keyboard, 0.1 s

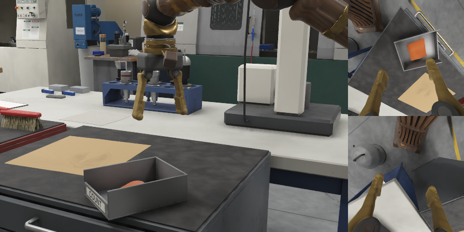R 529 219 991, 0 100 0, -95 0 -32, 100. L -29 181 860, 0 100 0, -86 0 -51, 90. Camera 1250, 0 22 98, 100 0 0

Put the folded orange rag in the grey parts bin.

esc
